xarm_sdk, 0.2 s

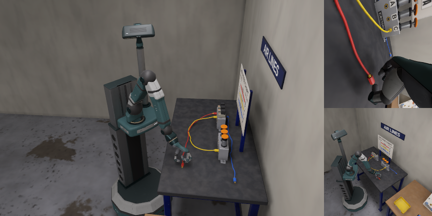R 537 20 26, 36 -42 -83, 76 65 0, 18, tips 17 24 107, 17 70 108, 6 44 74. Base. Camera 1401 -788 1190, -67 52 -53, 63 77 -5
arm.set_servo_cartesian([537.2, 19.6, 25.6, -179.8, 33.5, 130.5])
arm.set_gripper_position(159)
arm.move_thumb(16.8, 23.9, 106.7)
arm.move_index(16.9, 69.9, 107.7)
arm.move_middle(6.0, 43.7, 74.2)
base.move(0.0, 0.0, 0.0)

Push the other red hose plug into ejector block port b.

arm.set_servo_cartesian([539.2, 19.9, 6.4, -179.9, 33.1, 130.2])
arm.move_thumb(17.3, 23.4, 107.1)
arm.move_index(16.8, 69.7, 107.6)
arm.move_middle(6.0, 43.8, 74.0)
